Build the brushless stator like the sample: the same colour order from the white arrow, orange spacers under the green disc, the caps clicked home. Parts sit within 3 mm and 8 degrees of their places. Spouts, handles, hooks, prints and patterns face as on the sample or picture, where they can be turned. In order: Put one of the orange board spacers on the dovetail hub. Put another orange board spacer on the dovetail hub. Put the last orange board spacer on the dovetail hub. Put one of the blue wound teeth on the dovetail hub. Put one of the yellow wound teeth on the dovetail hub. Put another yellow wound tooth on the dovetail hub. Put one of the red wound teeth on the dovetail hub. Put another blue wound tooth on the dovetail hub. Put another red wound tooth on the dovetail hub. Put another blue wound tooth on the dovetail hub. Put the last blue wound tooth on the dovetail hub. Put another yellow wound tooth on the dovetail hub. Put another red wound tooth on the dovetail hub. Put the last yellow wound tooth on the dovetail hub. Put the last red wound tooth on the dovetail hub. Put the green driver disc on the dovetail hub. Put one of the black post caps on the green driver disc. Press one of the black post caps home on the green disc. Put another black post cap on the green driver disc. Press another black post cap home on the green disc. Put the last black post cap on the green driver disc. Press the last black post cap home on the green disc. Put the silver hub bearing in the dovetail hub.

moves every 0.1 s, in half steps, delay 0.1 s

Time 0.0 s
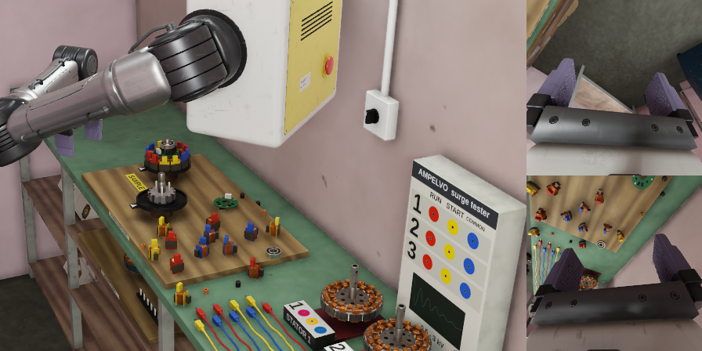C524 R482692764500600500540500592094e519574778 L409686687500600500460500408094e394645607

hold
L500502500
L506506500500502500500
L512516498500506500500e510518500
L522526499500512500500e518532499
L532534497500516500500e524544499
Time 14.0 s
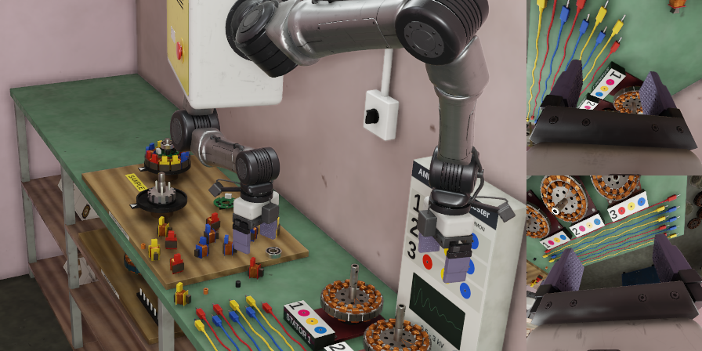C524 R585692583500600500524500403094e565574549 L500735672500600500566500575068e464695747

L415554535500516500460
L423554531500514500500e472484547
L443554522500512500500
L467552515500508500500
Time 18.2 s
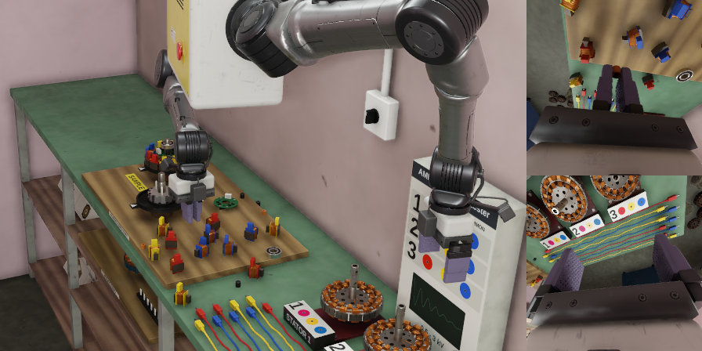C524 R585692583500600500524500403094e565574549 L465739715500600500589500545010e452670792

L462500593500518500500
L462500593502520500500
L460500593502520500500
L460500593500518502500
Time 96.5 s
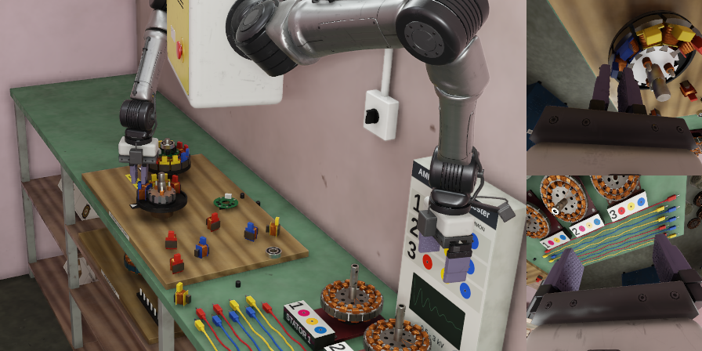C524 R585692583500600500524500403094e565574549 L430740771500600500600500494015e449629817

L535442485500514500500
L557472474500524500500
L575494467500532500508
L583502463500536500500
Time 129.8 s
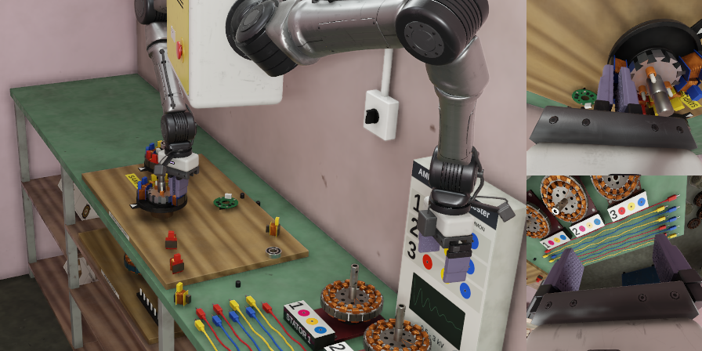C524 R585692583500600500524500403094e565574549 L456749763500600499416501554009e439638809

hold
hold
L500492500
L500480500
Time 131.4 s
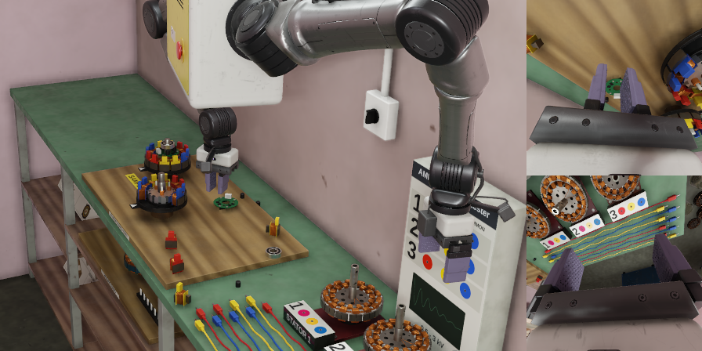C524 R585692583500600500524500403094e565574549 L486742755500600500407500538023e446650807

L593500476500484500500e535562473
L593500476500484500500e537562469
L589512475500484500500e540566462
L587528477500484500500e542568456
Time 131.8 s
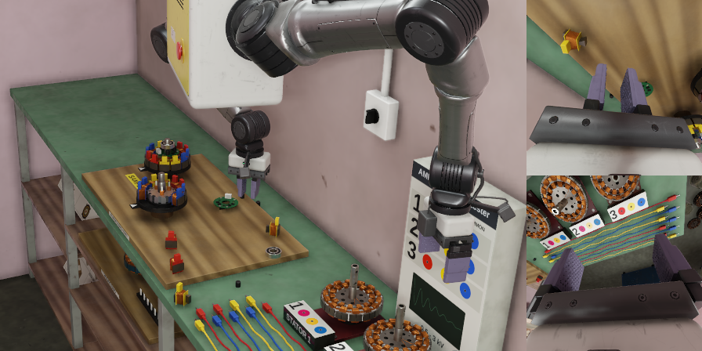C524 R585692583500600500524500403094e565574549 L506743750500600500404500526023e454663800

L571542481500488500500e538560455
L547546488500492500500e527542463
L522534493e517526477
L508516498
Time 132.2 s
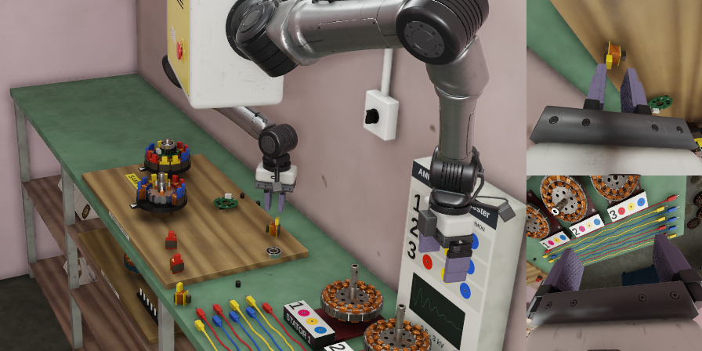C524 R585692583500600500524500403094e565574549 L519751746499600500402500518023e460673792

hold
hold
hold
L500514500
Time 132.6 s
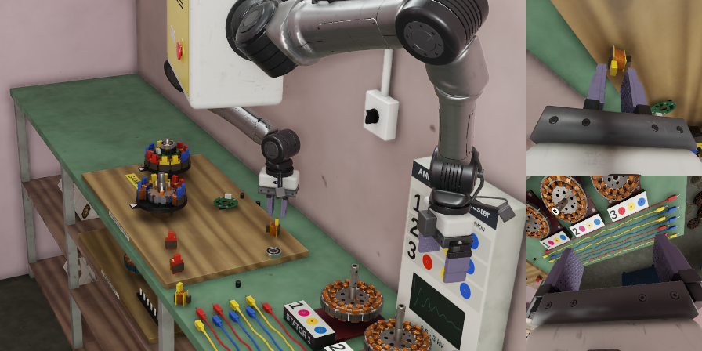C524 R585692583500600500524500403094e565574549 L520752746500600500402500518023e461673792

L500526500502498500500
L500532498
L500530500
L500520502
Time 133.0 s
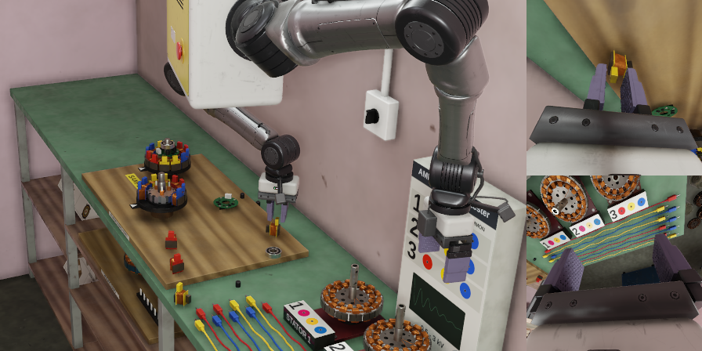C524 R585692583500600500524500403094e565574549 L520758746500600501402500518023e461676789

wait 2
L500498500500500500478
hold
L500500500
hold
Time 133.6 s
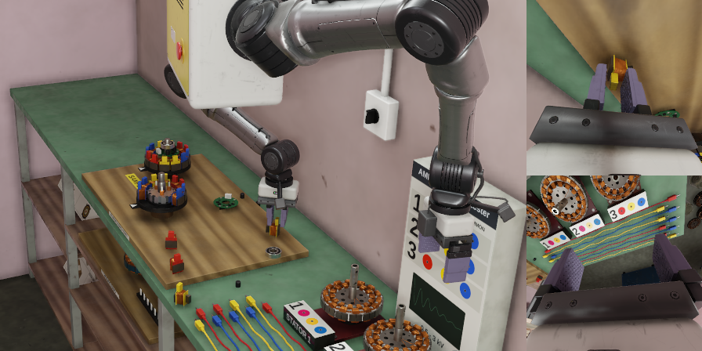C524 R585692583500600500524500403094e565574549 L520759746500600501402500518023e461676789

hold
hold
hold
hold
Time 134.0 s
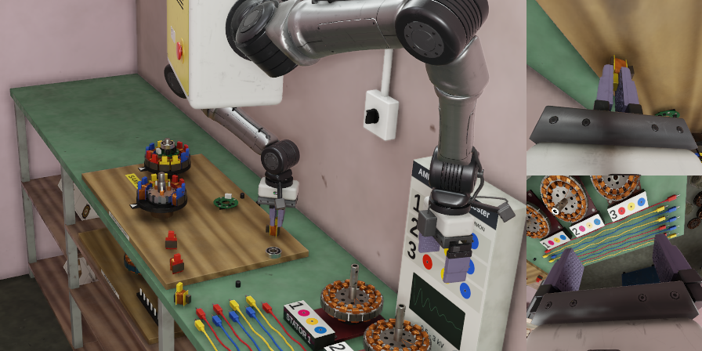C524 R585692583500600500524500403094e565574549 L520759746500600501402500518008e461676789

L500498500
L500490500
L500476500
L500460500
L498446500
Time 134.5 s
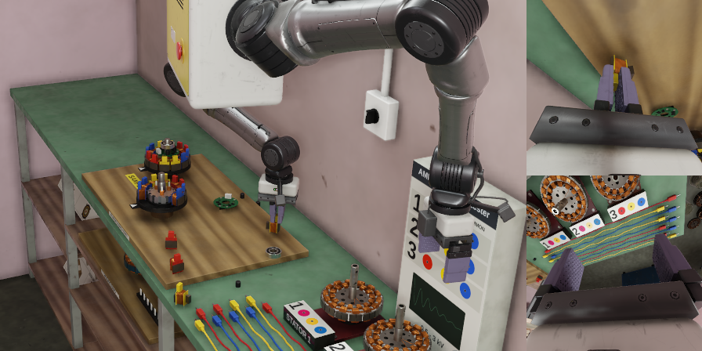C524 R585692583500600500524500403094e565574549 L520755746500600501402500518008e460675791

L488438504500506500500e493468532
L472438505500512500500e488458540
L446438510500520500500
L421442513500528500500
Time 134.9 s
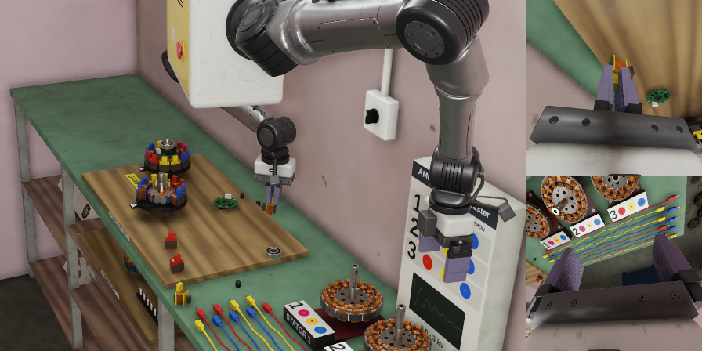C524 R585692583500600500524500403094e565574549 L513741747500600501403500526008e457666799

L407454518500536500500
L401470518500538500500
L399486516500538500500
L397496516498538502500
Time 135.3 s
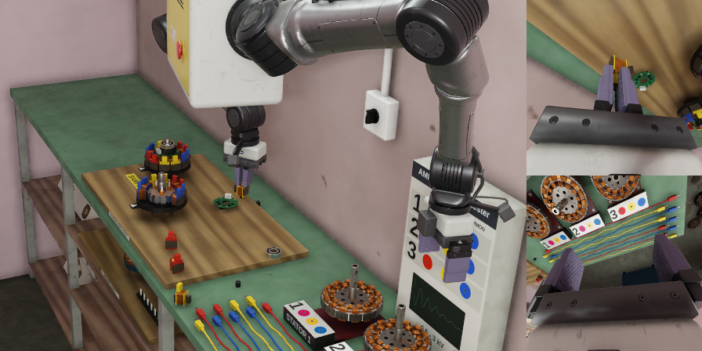C524 R585692583500600500524500403094e565574549 L493734751501600501414500551008e449649808

L399500518500538502500
L399500518500538500500
L397500518500538500500
L397500518500538502500
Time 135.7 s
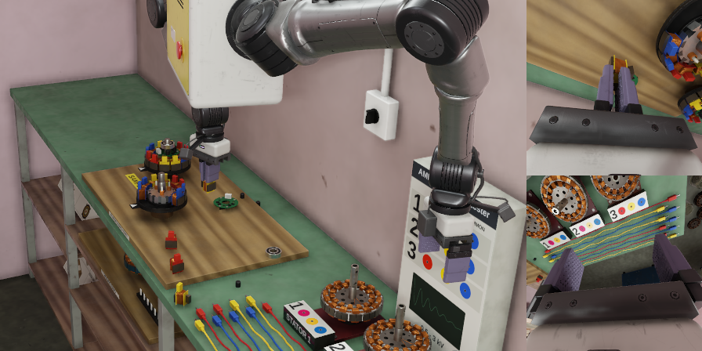C524 R585692583500600500524500403094e565574549 L471734755501600500432500573008e446636813

L403500516500536502500
L413500515500534500500
L438500512500526500500
L462502507500514500500
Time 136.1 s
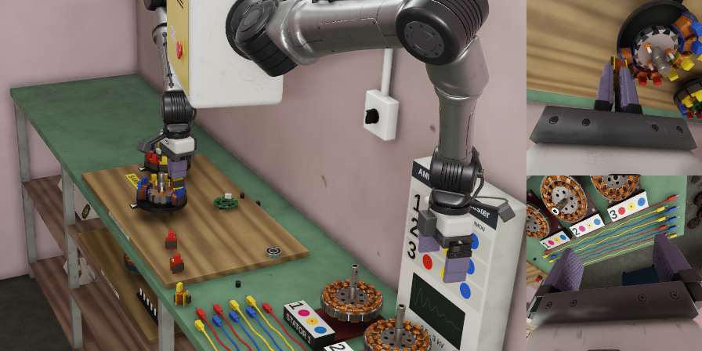C524 R585692583500600500524500403094e565574549 L452734758500600500452500588008e444630815

L484512503500506500500e504506500
L494522502e502516496
L502526500
L500524500
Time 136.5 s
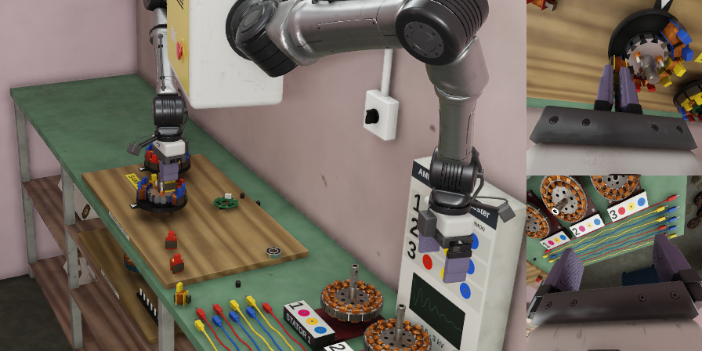C524 R585692583500600500524500403094e565574549 L450738758500600500454500589008e443632814

L500516500
hold
hold
hold
L500500500502500500500
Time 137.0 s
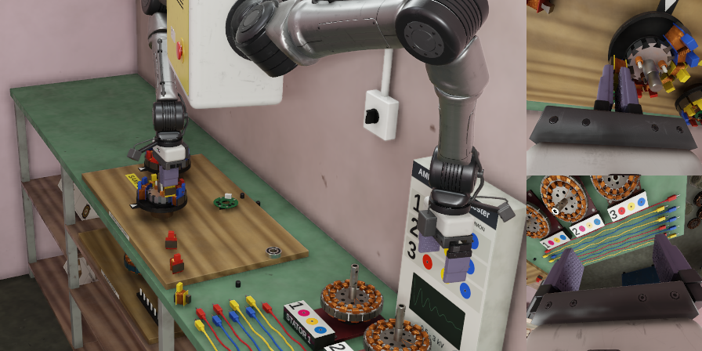C524 R585692583500600500524500403094e565574549 L450740758500600500454500589008e443633813

L500502500
L500506500502500500500
L500508500
L500510500
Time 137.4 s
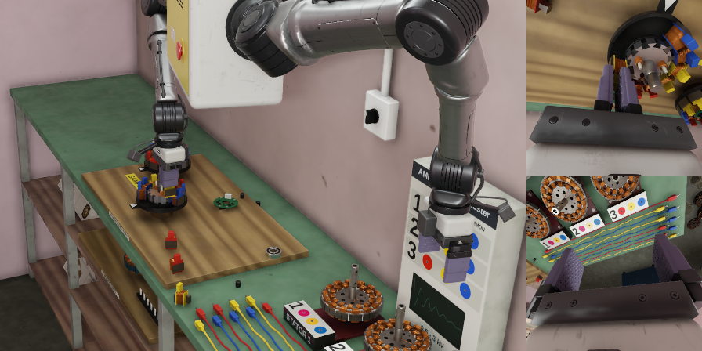C524 R585692583500600500524500403094e565574549 L450741758500600501454499589008e442635813

L500510500
L502512500
L500512500
L500512500
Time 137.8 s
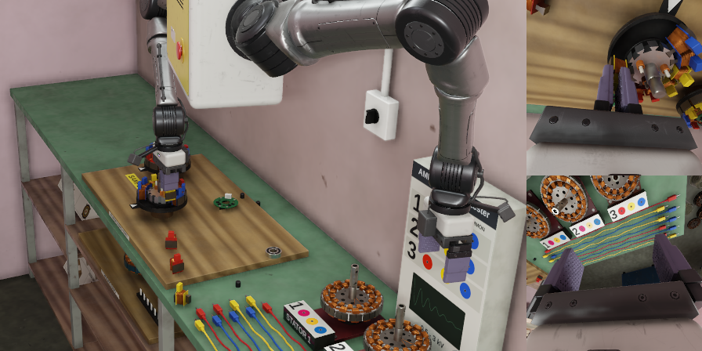C524 R585692583500600500524500403094e565574549 L450744758500600501454499589008e442636812

L500510500
L500510500
L500510500
L500512500
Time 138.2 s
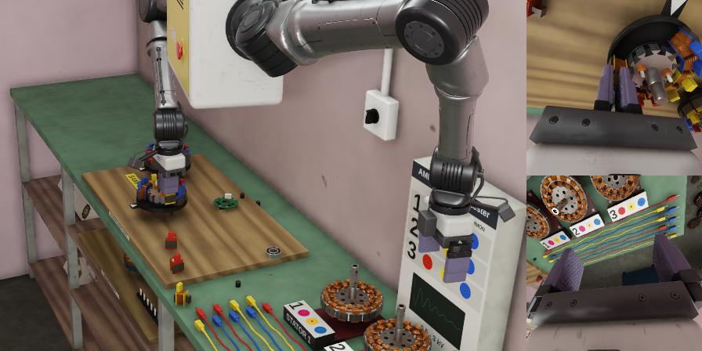C524 R585692583500600500524500403094e565574549 L450746758500600501454499589008e441638811

L500514500
L500514500
L500514500
L500516500
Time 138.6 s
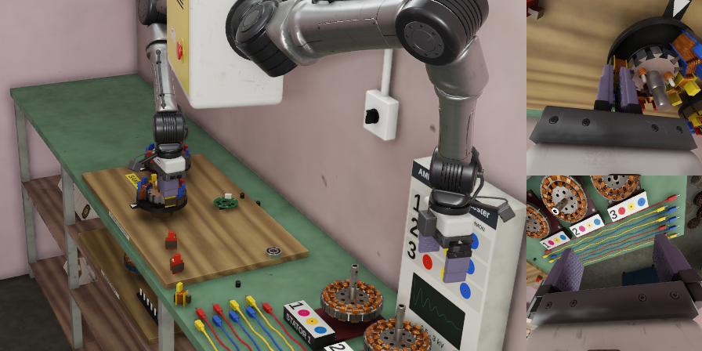C524 R585692583500600500524500403094e565574549 L450748758500600502454499589008e441639810

L500516500
L500514500
L500510502
L500508502
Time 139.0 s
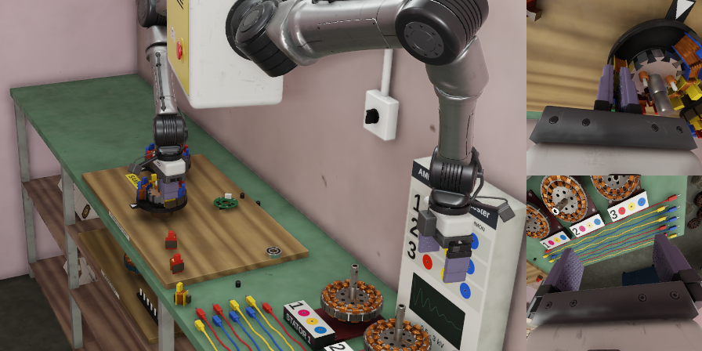C524 R585692583500600500524500403094e565574549 L450749758500600501454499589008e441640809

L500504502
L500500500
hold
hold
L500502500500500500510
L500502500500500500507
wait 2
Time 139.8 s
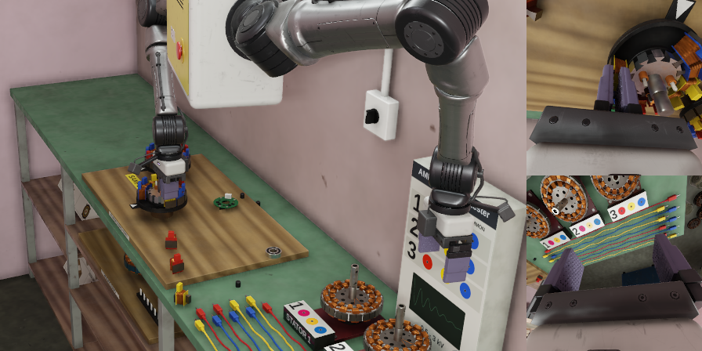C524 R585692583500600500524500403094e565574549 L450749758500600501454499589008e441640809

hold
L500500500
L500496500
L500486500
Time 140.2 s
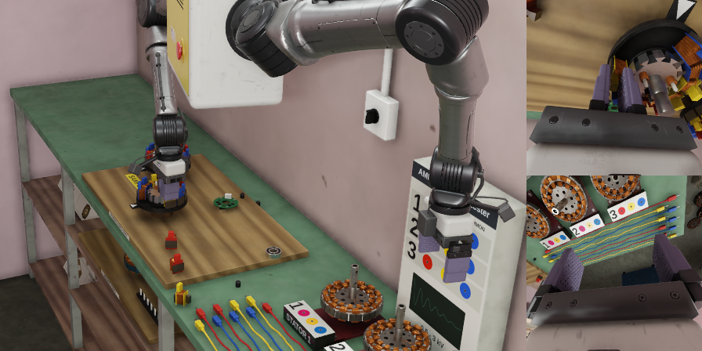C524 R585692583500600500524500403094e565574549 L450749758500600501454499589015e441640809

L500476500
L500470502
L500472498
L502482488
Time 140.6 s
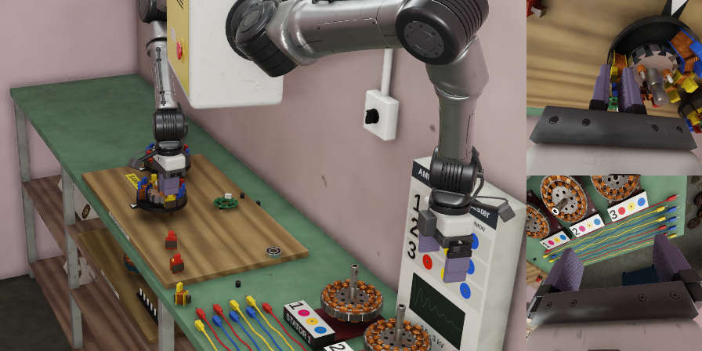C524 R585692583500600500524500403094e565574549 L450744759500600501454499589015e442636812

L505494470500498500500
L510500442500496500500
L515502417500496500508
L516502401500496500500
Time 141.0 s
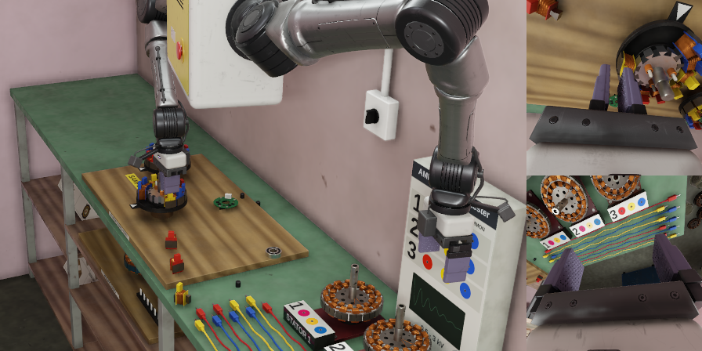C524 R585692583500600500524500403094e565574549 L452743750500600501453499588015e438643807

L518500397500494500500e474570439
L518500393500494500500e477572433
L520500395500494500500e477570425
L518500395498494500500e479566419
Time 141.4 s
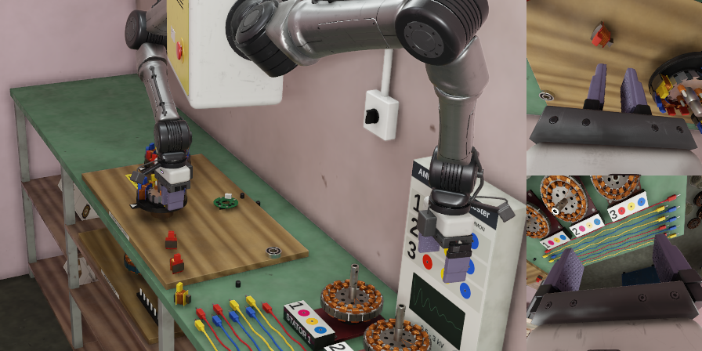C524 R585692583500600500524500403094e565574549 L456743727500600501449499586023e432658792

L518504397498494500500e483564413
L518520399500494500500e490564408
L518536409500494500500
L513544432
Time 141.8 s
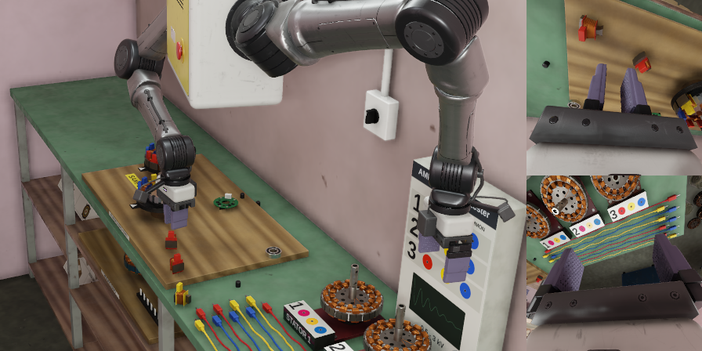C524 R585692583500600500524500403094e565574549 L459746705500600501445500584023e430671773

L508542460500498500500
L503526484
hold
hold
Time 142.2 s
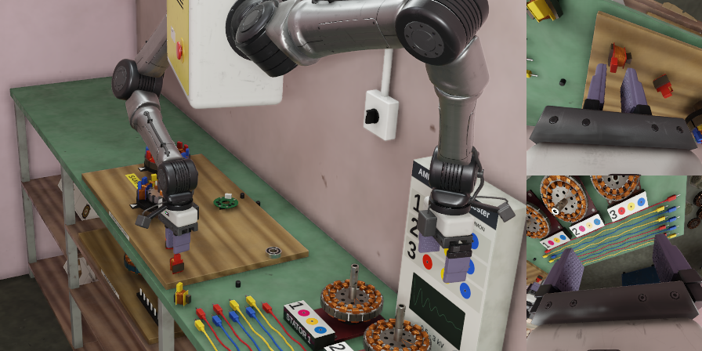C524 R585692583500600500524500403094e565574549 L461753697500600501444499583023e431675766

L500500500
L500502500
L500514500
L500526500
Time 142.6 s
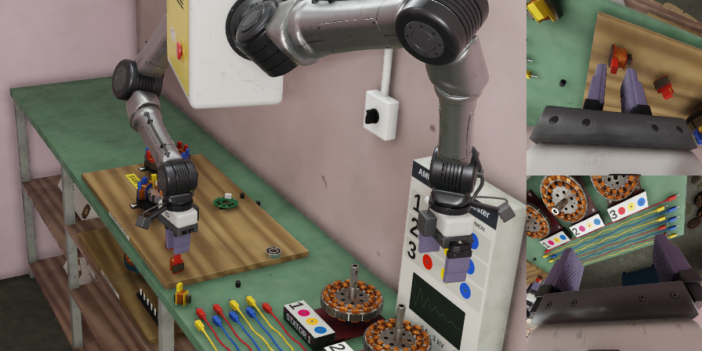C524 R585692583500600500524500403094e565574549 L461754698500600501444499583023e431675766

L500530498
L500528498498500500500
L500518500
hold
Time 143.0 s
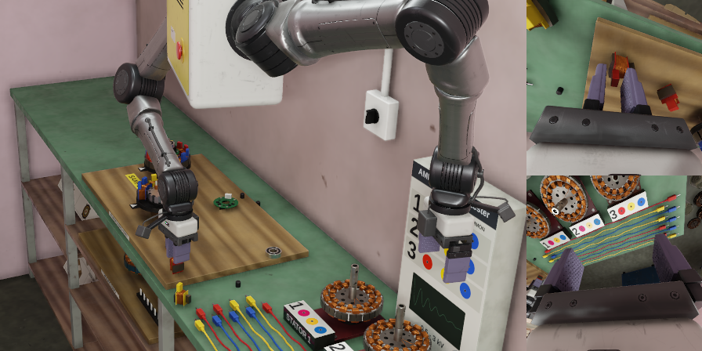C524 R585692583500600500524500403094e565574549 L461759697500600500444500583023e432677765

L500500500
L500500500500500500478
hold
hold
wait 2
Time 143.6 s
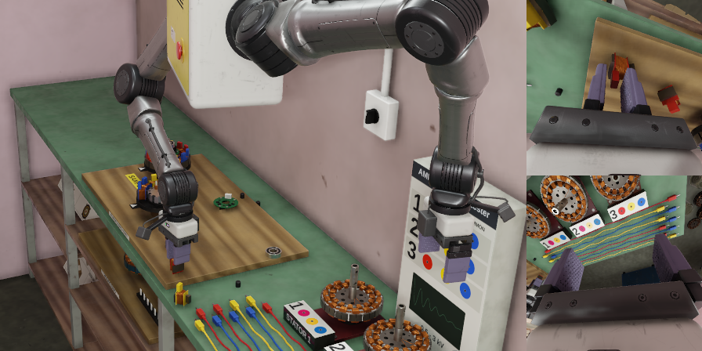C524 R585692583500600500524500403094e565574549 L461760697500600500444500583014e432677765

hold
L500498500
L500490500
L498480502
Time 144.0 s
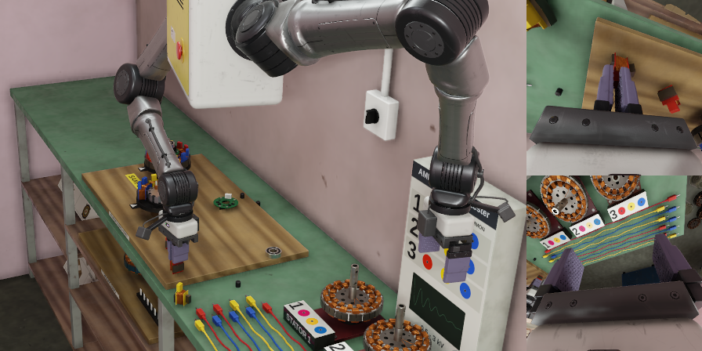C524 R585692583500600500524500403094e565574549 L461759697500600500444500583008e432677765

L496466508500504500500e499490520
L493454514500510500500
L491448528500520500500
L483448537500528500500
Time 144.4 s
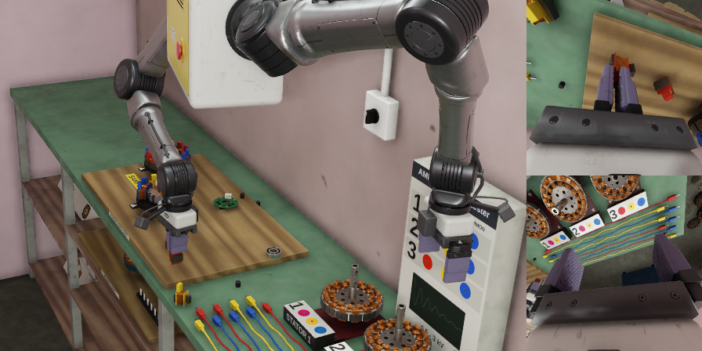C524 R585692583500600500524500403094e565574549 L460751699500600500449500586008e431673771

L480448547500532500500
L478452549500536500500
L478462551502536500500
L478474551502536500500e520466559
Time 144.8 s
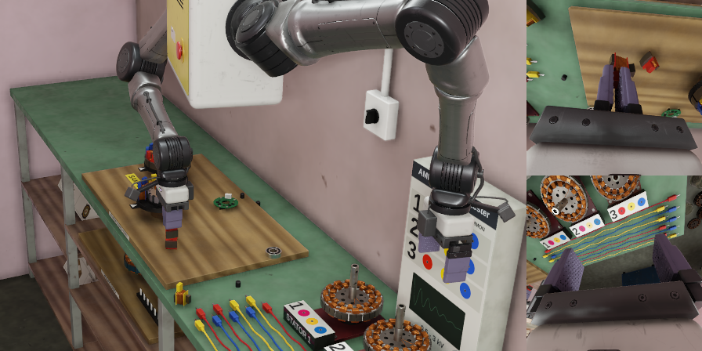C524 R585692583500600500524500403094e565574549 L456740710500600500472500596008e432665784

L478488551500536500500
L480496551500536500500
L476500549500536500500
L478500549500536500500
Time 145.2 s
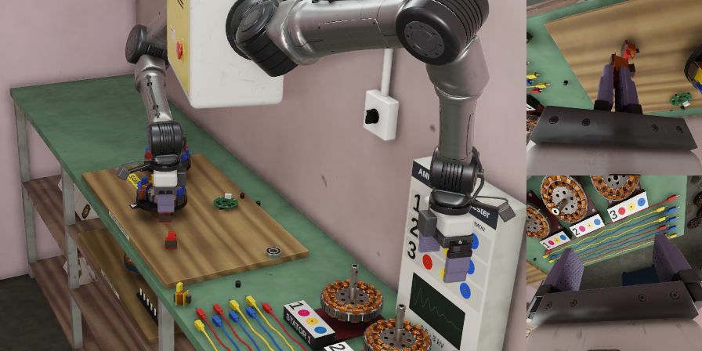C524 R585692583500600500524500403094e565574549 L451738721500600500498500600008e436658795

L478500551500538502500
L478500551500536502500
L478500549500536500500
L478500549500536500500
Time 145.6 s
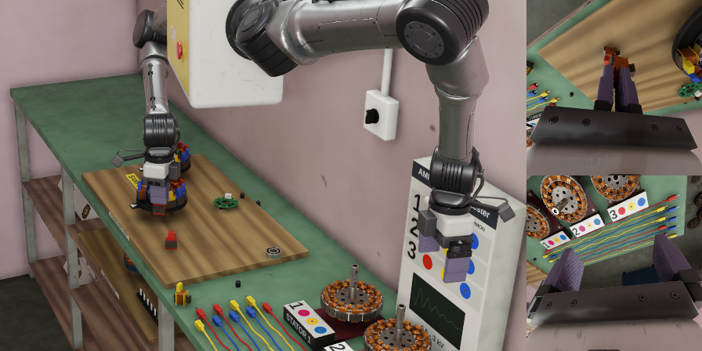C524 R585692583500600500524500403094e565574549 L446738731500600500525500597008e440650803

L478500549500536500500
L478500551500536500500
L476500551500536500500
L478500551500536500500
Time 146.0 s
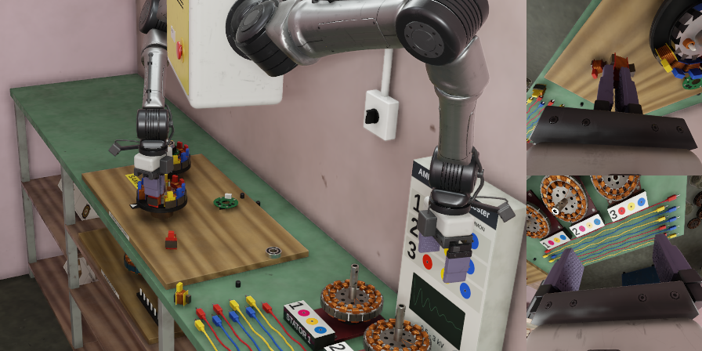C524 R585692583500600500524500403094e565574549 L441738742500600500551500586008e443643809

L478500549500536500500
L478500549500536500500
L478500549500536500500
L478498551500536500500
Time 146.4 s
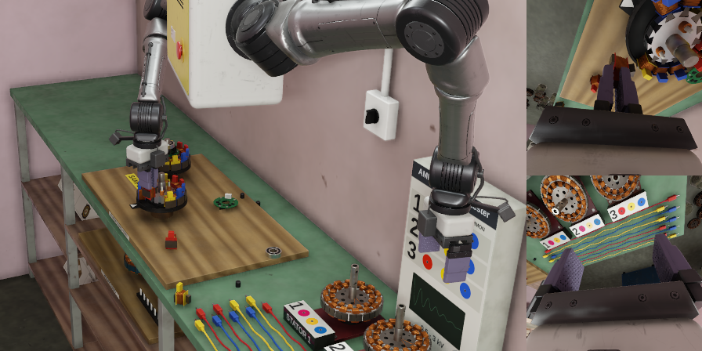C524 R585692583500600500524500403094e565574549 L437738753500600500572500569008e446636813

L478498549502534500500
L480500543502532500500
L487508530500524500500
L491512520500514500500
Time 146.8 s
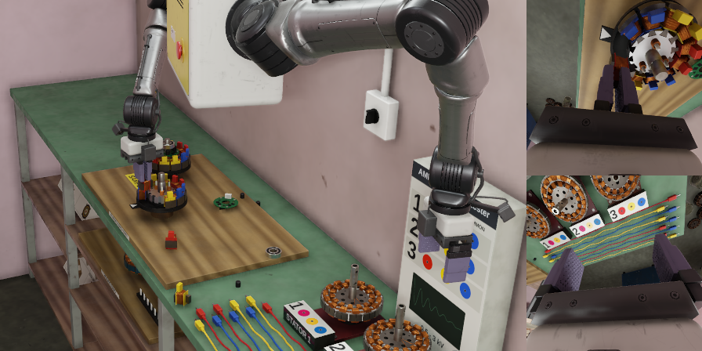C524 R585692583500600500524500403094e565574549 L432738763500600500587500550008e447632816

L496510510500506500500
hold
hold
hold
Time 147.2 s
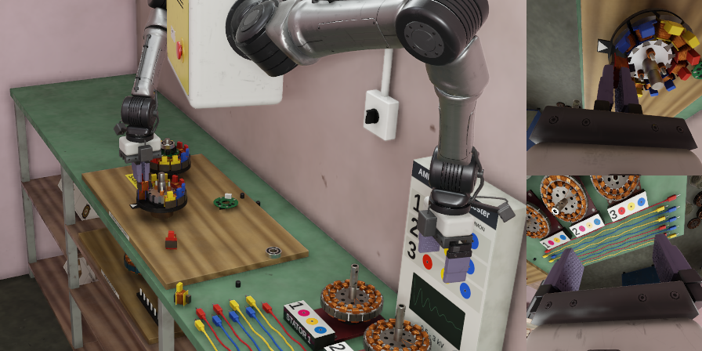C524 R585692583500600500524500403094e565574549 L432740765500600500589500546008e447632816

L500500498
L500502498
L500506498498500502500
L500508500
L500510500500500500500
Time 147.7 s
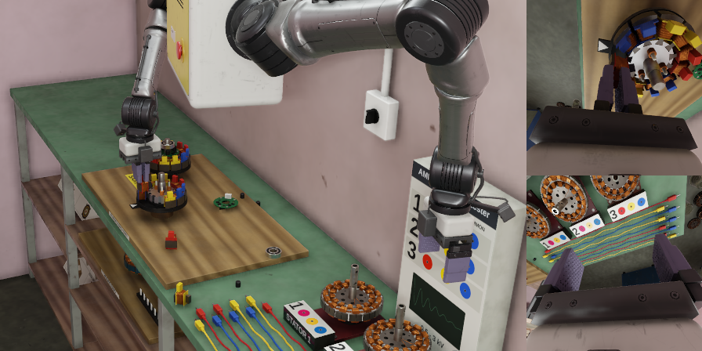C524 R585692583500600500524500403094e565574549 L432741764499600499589501546008e447633815

L500510500
L500510500
L500510500
L500510500
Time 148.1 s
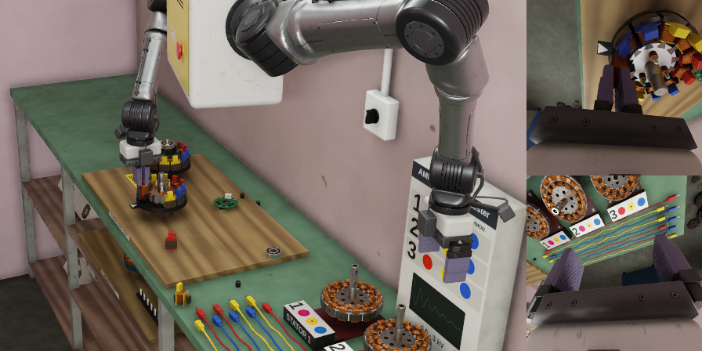C524 R585692583500600500524500403094e565574549 L432743764500600500589501546008e447634815

L500510500
L500510500e504510498
L500508500e506510498
L500508500
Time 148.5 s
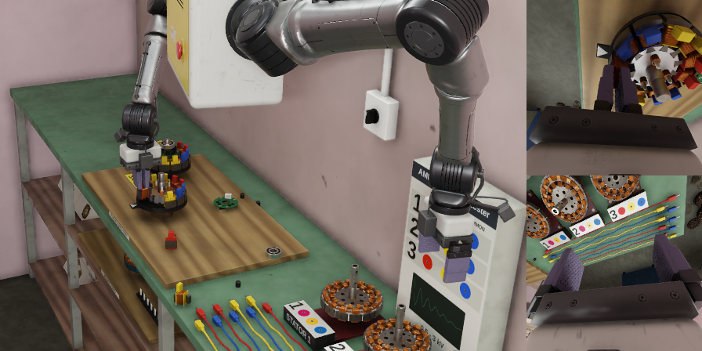C524 R585692583500600500524500403094e565574549 L432745764500600500589500546008e447636814

L500512500
L500512500
L500512498
L500514498
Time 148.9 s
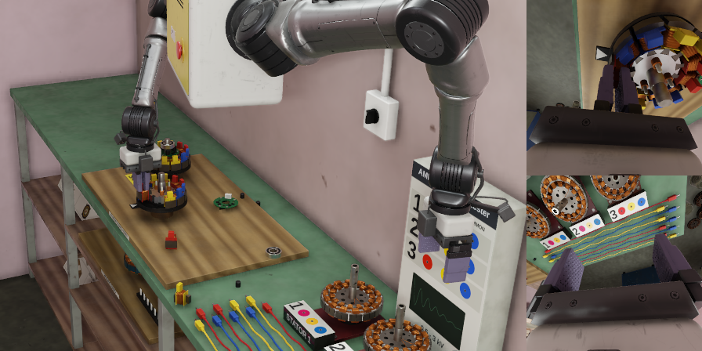C524 R585692583500600500524500403094e565574549 L432747764500600500589500546008e447637813

L500516498
L500516500
L500514500
L500512500
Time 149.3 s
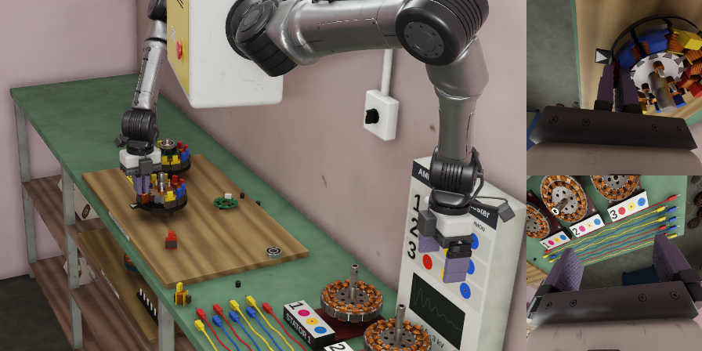C524 R585692583500600500524500403094e565574549 L432749764500600500589500546008e447639813

hold
hold
L500504500
L500502500
hold
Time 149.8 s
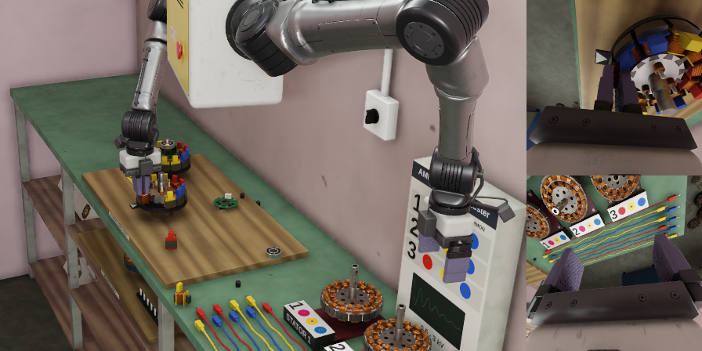C524 R585692583500600500524500403094e565574549 L432749764500600500589501546008e447639813

hold
L500502500500500500510
L500502500500500500507
hold
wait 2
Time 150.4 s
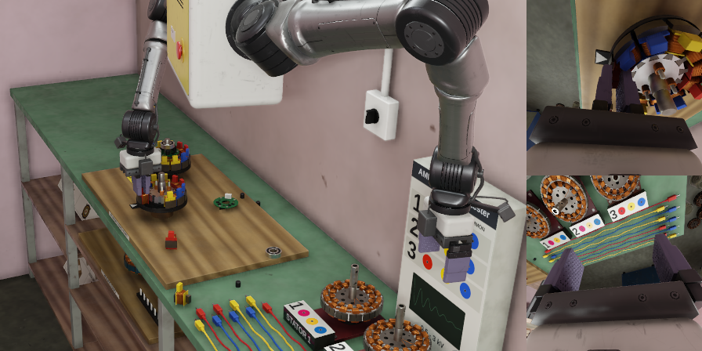C524 R585692583500600500524500403094e565574549 L432749764500600500589500546018e447639813

hold
L500496500
L500490498
L500482500
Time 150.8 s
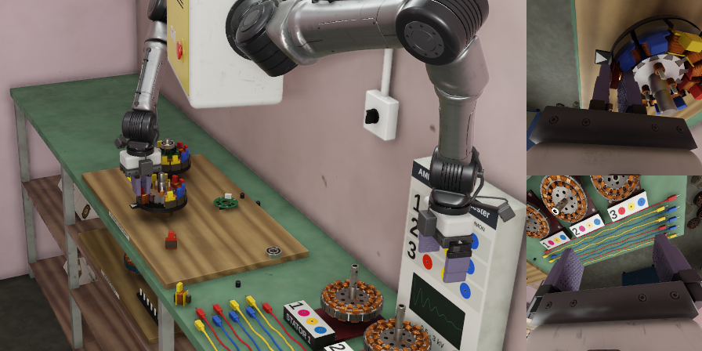C524 R585692583500600500524500403094e565574549 L432749764500600500589500546015e447638813

L500474500
L502474494500502500500
L507480480500506500500
L514488458500512500500
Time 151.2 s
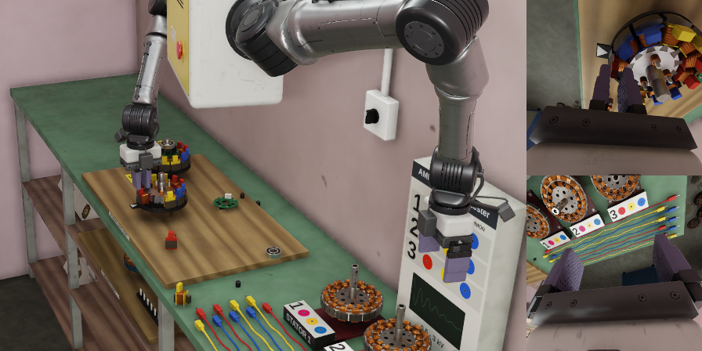C524 R585692583500600500524500403094e565574549 L432744763500600500589500545015e447636814

L525496433500520500500
L531500411500524500500
L536500401500528500500
L536500399500530500508
